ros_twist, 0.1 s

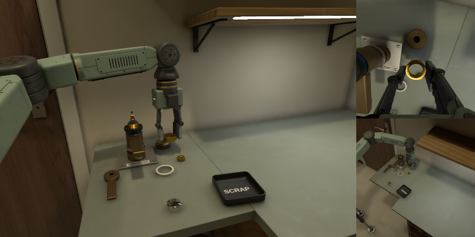R 742 -212 75, 0 1 -100, 42 -91 -1, 45. Camera 86 -233 339, 95 -1 -31, -3 -100 -4

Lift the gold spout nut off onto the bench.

twist: {linear: {x: 0.001, y: -0.020, z: -0.129}, angular: {x: 0.00, y: 0.00, z: -0.30}}
gripper: {position: 0.040}
